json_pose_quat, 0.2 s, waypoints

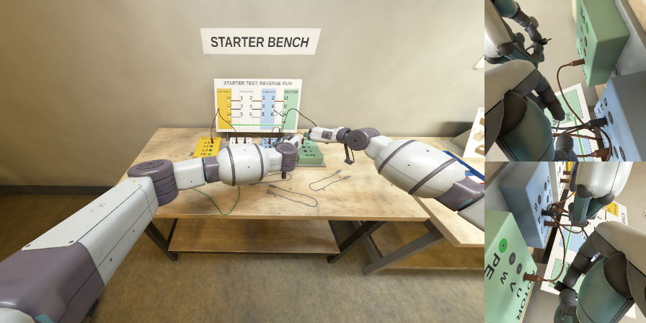R 884 -375 151, 84 -18 -50, 25 96 7, 0, tips 25 45 133, 27 70 135, 9 56 79. L 863 -200 133, 87 33 -37, -39 91 -12, 11, tips 24 -36 133, 26 -81 135, 9 -54 92. Base. Head 0 43. Camera 180 1 622, 73 0 -68, 0 -100 0
{"right": {"position": [0.884, -0.375, 0.151], "rotation": [0.496, 0.129, 0.858, -0.033], "gripper": 0.000, "thumb": [0.025, 0.045, 0.133], "index": [0.027, 0.070, 0.135], "middle": [0.009, 0.056, 0.079]}, "left": {"position": [0.863, -0.200, 0.133], "rotation": [0.559, -0.199, 0.802, 0.066], "gripper": 0.011, "thumb": [0.024, -0.036, 0.133], "index": [0.026, -0.081, 0.135], "middle": [0.009, -0.054, 0.092]}, "base": [0.000, 0.000, 0.000], "head": [-0.002, 0.750]}

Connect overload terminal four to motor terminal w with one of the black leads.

{"right": {"position": [0.881, -0.369, 0.147], "rotation": [0.513, 0.170, 0.839, -0.060], "thumb": [0.027, 0.055, 0.129], "index": [0.029, 0.058, 0.127], "middle": [0.009, 0.055, 0.079]}, "left": {"position": [0.856, -0.191, 0.138], "rotation": [0.541, -0.159, 0.825, 0.045]}, "head": [0.000, 0.750]}
